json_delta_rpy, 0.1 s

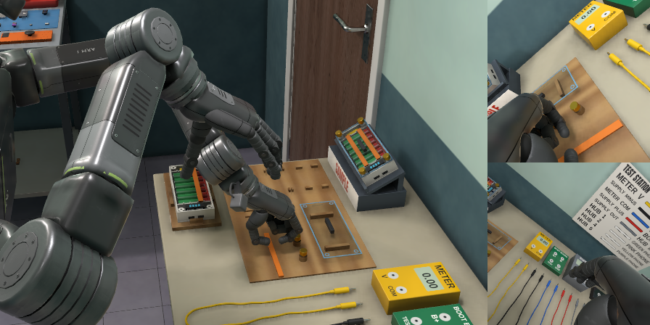R 435 -231 357, 0 0 -100, 100 0 0, 96, tips 15 -12 123, 21 106 124, 4 106 125, -13 107 122, -28 104 102. L 562 0 24, 0 0 -100, -100 1 0, 6, tips 17 -32 106, 18 -63 108, 6 -43 74, -10 -40 66, -22 -39 60. Base. Camera 300 -1028 856, 16 84 -52, 98 -19 0

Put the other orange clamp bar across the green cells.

{"right": {"position": {"x": -0.2, "y": 0.4, "z": 0.1}}}
